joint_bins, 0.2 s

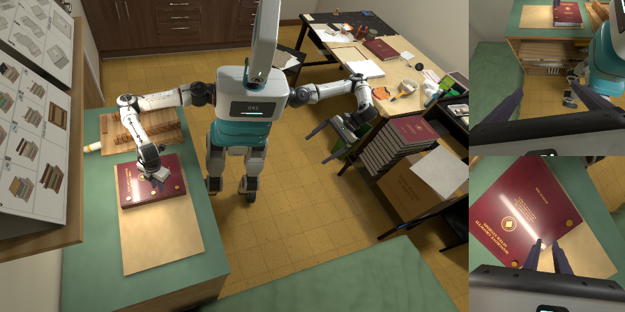R joints 75 79 -70 107 89 -95 60, 402 -422 100, 1 1 -100, 54 84 1, 28. L joints 55 106 -35 123 -41 80 -43, 307 293 259, 14 -58 -80, -93 -35 10, 128. Torso joints 376. Base. Camera 986 -248 1151, -58 14 -80, 8 99 12

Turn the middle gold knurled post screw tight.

122 128 127 118 125 132 57 56 128 128 128 128 128 128 128 255 128 128 128 128
